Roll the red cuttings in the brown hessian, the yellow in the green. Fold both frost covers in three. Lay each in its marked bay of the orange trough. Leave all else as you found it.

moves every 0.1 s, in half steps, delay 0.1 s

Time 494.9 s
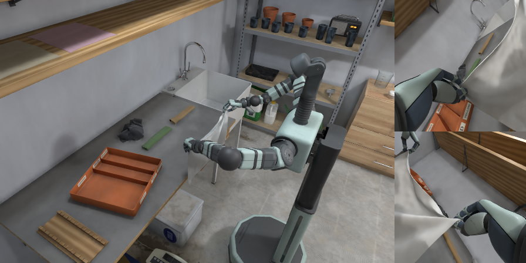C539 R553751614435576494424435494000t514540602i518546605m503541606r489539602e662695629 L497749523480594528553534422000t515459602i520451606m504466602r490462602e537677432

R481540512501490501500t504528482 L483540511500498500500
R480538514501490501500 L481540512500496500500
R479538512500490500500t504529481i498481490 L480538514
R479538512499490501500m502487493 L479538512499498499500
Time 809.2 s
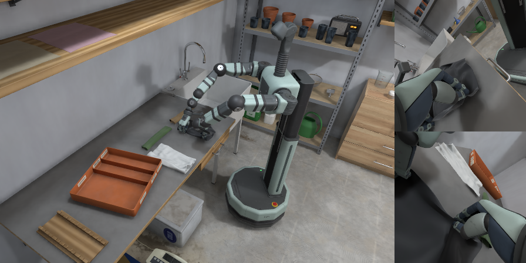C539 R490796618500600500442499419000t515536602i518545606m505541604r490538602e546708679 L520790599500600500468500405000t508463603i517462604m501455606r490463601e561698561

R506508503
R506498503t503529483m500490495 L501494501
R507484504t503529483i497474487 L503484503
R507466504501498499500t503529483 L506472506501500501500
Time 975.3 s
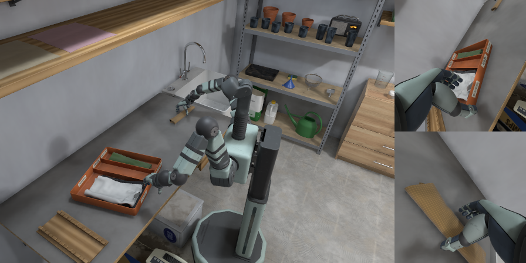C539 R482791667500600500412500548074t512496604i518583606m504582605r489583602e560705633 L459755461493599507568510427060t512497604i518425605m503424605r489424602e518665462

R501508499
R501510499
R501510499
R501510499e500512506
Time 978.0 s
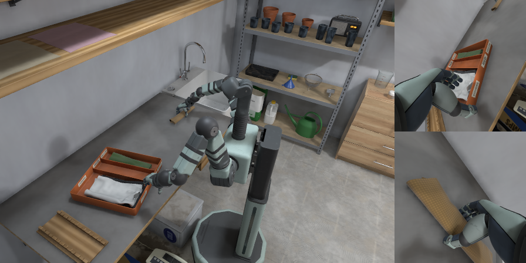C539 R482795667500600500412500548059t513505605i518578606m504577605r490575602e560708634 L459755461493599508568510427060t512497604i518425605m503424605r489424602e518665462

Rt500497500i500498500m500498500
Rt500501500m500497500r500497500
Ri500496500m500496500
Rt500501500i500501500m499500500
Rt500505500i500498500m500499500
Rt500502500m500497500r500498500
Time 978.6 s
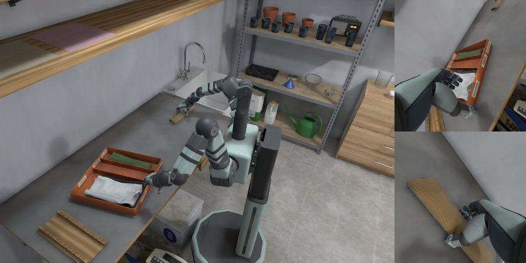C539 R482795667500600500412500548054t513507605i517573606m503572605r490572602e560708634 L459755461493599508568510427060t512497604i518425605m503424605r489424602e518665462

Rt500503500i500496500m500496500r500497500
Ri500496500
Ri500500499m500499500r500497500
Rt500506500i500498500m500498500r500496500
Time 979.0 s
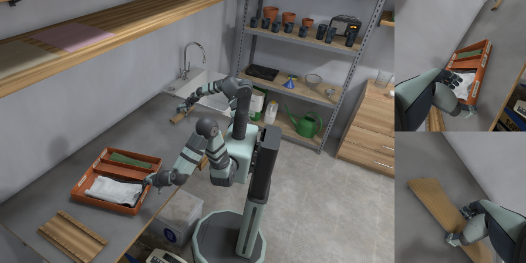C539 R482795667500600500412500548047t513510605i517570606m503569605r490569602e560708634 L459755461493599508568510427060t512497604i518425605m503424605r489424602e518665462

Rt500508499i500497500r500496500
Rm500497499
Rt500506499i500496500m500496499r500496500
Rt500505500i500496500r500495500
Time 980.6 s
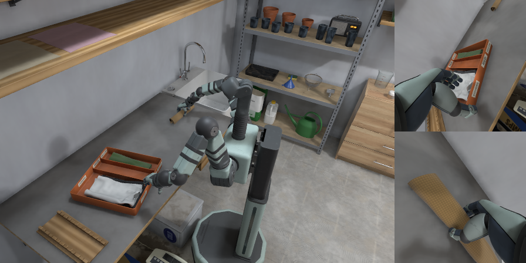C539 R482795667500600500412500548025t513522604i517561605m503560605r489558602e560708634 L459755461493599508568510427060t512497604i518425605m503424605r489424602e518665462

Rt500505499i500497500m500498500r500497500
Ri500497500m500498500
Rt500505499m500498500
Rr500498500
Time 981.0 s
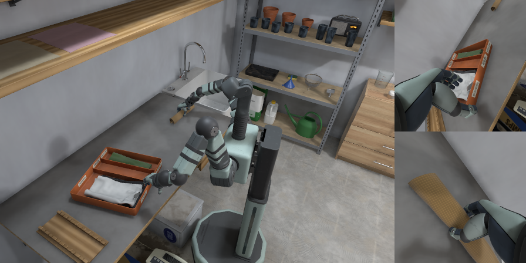C539 R482795667500600500412500548022t513524604i517559605m503558605r489556602e560708634 L459755461493599508568510427060t512497604i518425605m503424605r489424602e518665462

Rt500505499i500497499
Rm500499500r500498500
hold
Ri500499500m500499500
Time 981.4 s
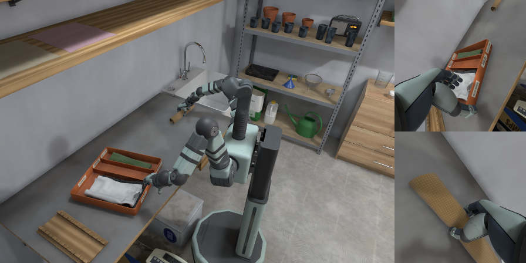C539 R482795667500600500412500548019t513525604i517557604m503556605r489554602e560708634 L459755461493599508568510427060t512497604i518425605m503424605r489424602e518665462

R501500499501502501500t500504499
Ri500499500m500499500
R501500499500500500500r500499500
hold
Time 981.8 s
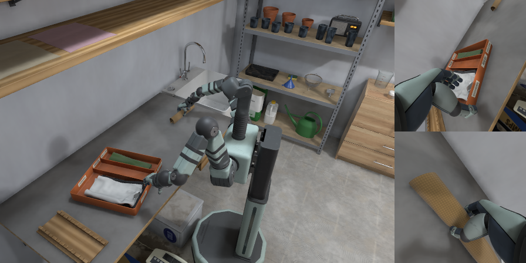C539 R482795667500600500413499549017t513526603i517556604m503556605r489554602e560707634 L459755461493599508568510427060t512497604i518425605m503424605r489424602e518665462

Rt500503500i500499500m500499500
Rr500499500
hold
Ri500498500m500499500r500498500
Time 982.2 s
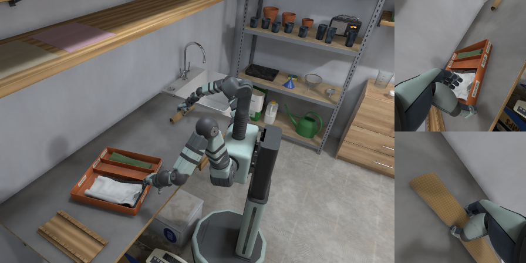C539 R482795667500600500413500549016t513527603i517556605m503555605r489553602e560707634 L459755461493599508568510427060t512497604i518425605m503424605r489424602e518665462

Rt500504499
hold
R501498499i500498500m500499500
R501494499
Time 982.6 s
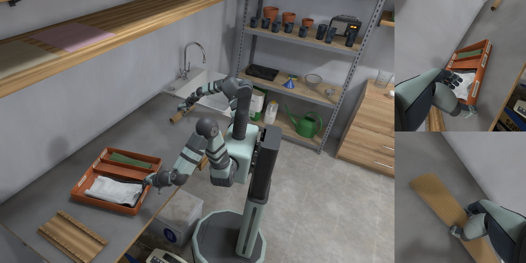C539 R482795667500600500413500549015t513527603i517556605m503555605r489552603e560707634 L459755461493599508568510427060t512497604i518425605m503424605r489424602e518665462

R501490499
R501486499m500498499r500498499
R501482499t500504499i500498499
R503480497
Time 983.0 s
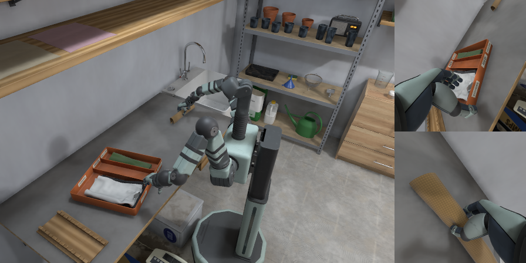C539 R482793667500600500413500549013t513529603i517555605m503554605r489551602e561706633 L459755461493599507568510427060t512497604i518425605m503424605r489424602e518665462

R503480497m500499500
R501480499
R500480497
R500482497
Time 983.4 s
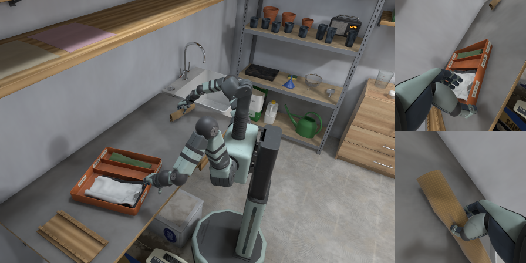C539 R482790667500600500413500549012t513529603i517554604m503553605r489551602e561705633 L459755461493599507568510427060t512497604i518425605m503424605r489424602e518665462

R501482496i500498500
R501482499
R501486499
R501488499
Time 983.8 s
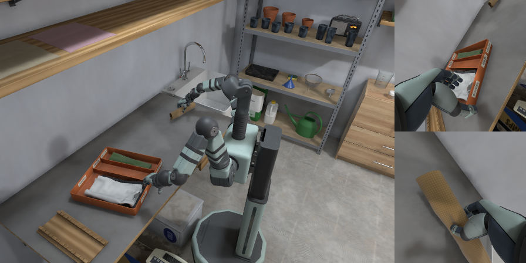C539 R482786667500600500413500549012t513529603i517554605m503553605r489551602e562703632 L459755461493599507568510427060t512497604i518425605m503424605r489424602e518665462

Rr500499500
hold
hold
Rm500499500
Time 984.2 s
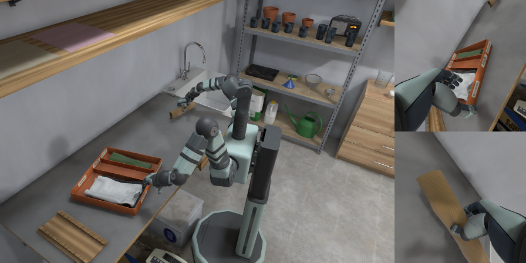C539 R482785667500600500413500549012t513529603i517554605m503553605r489551602e562703632 L459755461493599507568510427060t512497604i518425605m503424605r489424602e518665462

hold
hold
hold
hold
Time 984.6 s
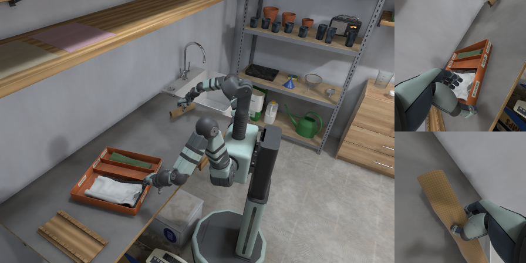C539 R482785667500600500413500549012t513529603i517554605m503553605r489550602e562703632 L459755461493599507568510427060t512497604i518425605m503424605r489424602e518665462

hold
hold
hold
hold
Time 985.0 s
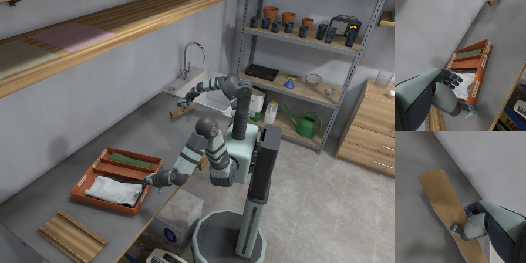C539 R482785667500600500413500549012t513529603i517554605m503553605r489550602e562703632 L459755461493599507568510427060t512497604i518425605m503424605r489424602e518665462

hold
hold
hold
hold
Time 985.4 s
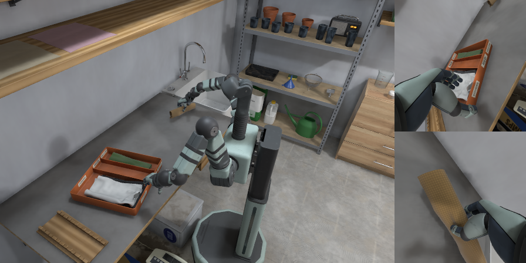C539 R482785667500600500413500549012t513529603i517554605m503553605r489550602e562703632 L459755461493599507568510427060t512497604i518425605m503424605r489424602e518665462

R503494497503502500500
R501492496504502499500
R500488497507500496500t500504499
R500488497509500494500
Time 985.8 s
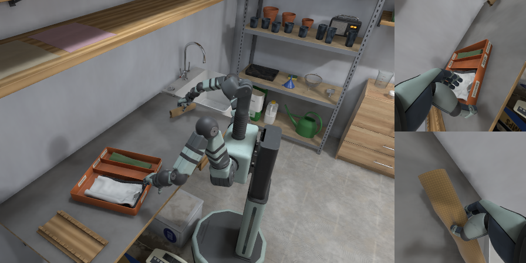C539 R482784667501600502413500549012t513529603i517554605m503553605r489550602e561701631 L459755461493599507568510427060t512497604i518425605m503424605r489424602e518665462

R501486496509500494500
R501486496509500494500
R501486496510500496500
R503486497510500496500
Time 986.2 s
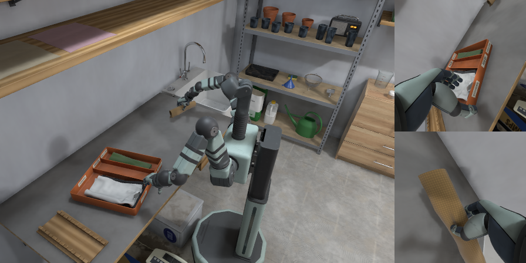C539 R482782667505600509413500549012t513529603i517554605m503553605r489550602e560698629 L459755461493599507568510427060t512497604i518425605m503424605r489424602e518665462

R501486499509500494500
R500486497509500494500
R500490497507500496500
R500490497
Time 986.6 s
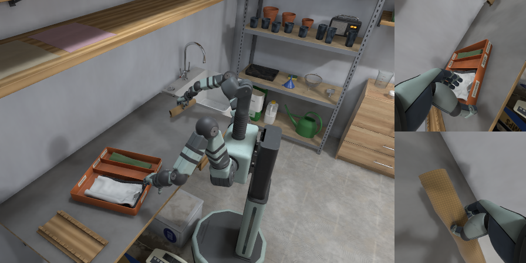C539 R482780667508599514413500549012t513529603i517554605m503553605r489550602e558696627 L459755461493599507568510427060t512497604i518425605m503424605r489424602e518665462

R503494497501500499500
hold
hold
hold
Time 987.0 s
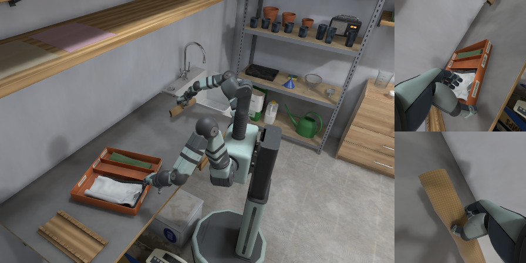C539 R482779667509598516413500549012t513529603i517554605m503553605r489550602e557695626 L459755461493599507568510427060t512497604i518425605m503424605r489424602e518665462

hold
hold
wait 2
B500500501
B500500503
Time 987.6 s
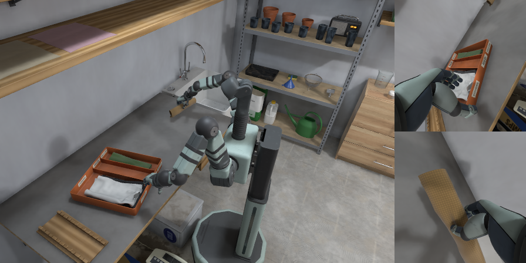C539 R482779667509598516413500549012t513529603i517554605m503553605r489550602e557695626 L459755461493599508568510427060t512497604i518425605m503424605r489424602e518665462

B500500506
B500500508
B500500510
B500500512
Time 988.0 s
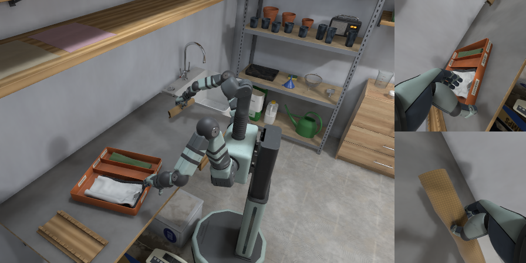C539 R479779665509598516412500548012t513529603i517554605m503553605r489550602e556695626 L460755459493599507569510429060t512497604i518425605m503424605r489424602e518665461

B500500514
B500500515
B500500516
B500500516
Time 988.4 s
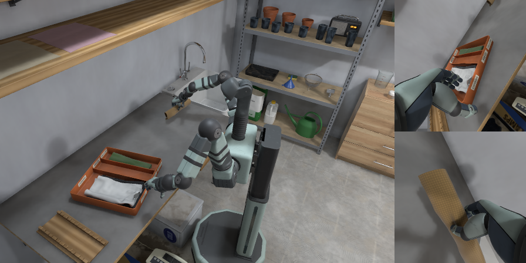C539 R473779661508598517410500544012t513529603i517554605m503553605r489550602e551695625 L463755454492599507572510432060t512497604i518425605m503424605r489424602e520665459

B500500517
B500500517
B500500517
B500500516
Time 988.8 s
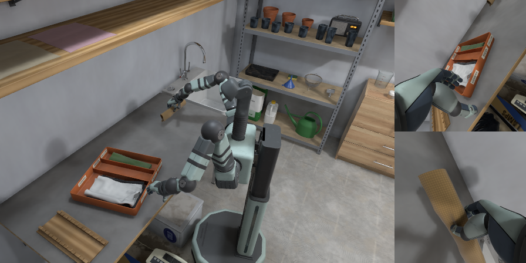C539 R465779656507598517408500539012t513529603i517554605m503553605r489550602e545695624 L466755449492599507576510436060t512497604i518425605m503424605r489424602e523665456

B500500516
B500500515
B500500513
B500500511
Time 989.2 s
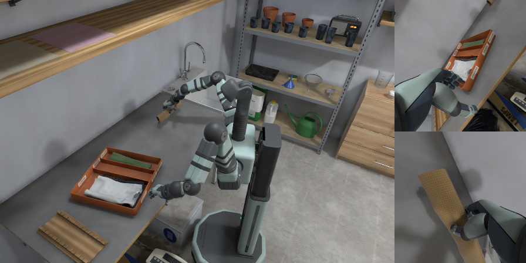C539 R459779650507598517406500535012t513529603i517554605m503553605r489550602e540695623 L469755444492599506579510439060t512497604i518425605m503424605r489424602e526665454

B500500509
B500500508
B500500506
hold
